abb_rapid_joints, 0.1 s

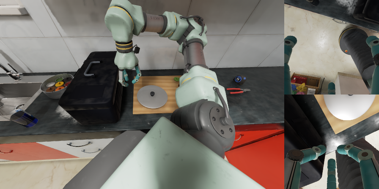R joints 116 60 -91 126 -110 124 39, 362 -279 248, 0 0 -100, -97 25 0, 27, tips 0 -22 146, 19 10 147, -18 11 146. L joints 135 23 -113 63 -102 135 -103, 522 192 434, 0 0 -100, 0 -100 0, 142, tips 0 82 147, 71 -41 147, -71 -41 147. Torso joints 354. Base. Head -48 48. Camera 79 -58 546, 45 -50 -74, -74 -67 0
T_ROB_R: MoveAbsJ [116.2,60.4,-91.1,125.9,-110.1,123.6,38.8], vmax, fine, tool0;
T_ROB_R: g_MoveTo 26.9;
T_ROB_R: Set_thumb [0.0,-21.7,146.3];
T_ROB_R: Set_index [18.6,10.5,146.5];
T_ROB_R: Set_middle [-18.4,10.6,146.4];
T_ROB_L: MoveAbsJ [135.3,22.5,-112.9,62.6,-102.3,135.1,-103.3], vmax, fine, tool0;
T_ROB_L: g_MoveTo 142.1;
T_ROB_L: Set_thumb [0.0,82.0,146.6];
T_ROB_L: Set_index [71.1,-41.0,146.5];
T_ROB_L: Set_middle [-71.1,-41.0,146.5];
Set_torso [353.6];
Set_base [0.0,0.0,0.0];
Set_head [-47.9,48.0];

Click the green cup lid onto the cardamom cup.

T_ROB_R: MoveAbsJ [115.6,71.3,-96.0,126.8,-115.8,123.6,28.1], vmax, fine, tool0;
T_ROB_R: g_MoveTo 27.0;
T_ROB_R: Set_thumb [0.0,-21.8,146.3];
T_ROB_R: Set_index [18.9,10.7,146.1];
T_ROB_R: Set_middle [-18.3,10.7,146.1];
T_ROB_L: MoveAbsJ [135.3,22.5,-112.9,62.5,-102.3,135.1,-103.4], vmax, fine, tool0;
Set_base [0.1,0.0,0.0];
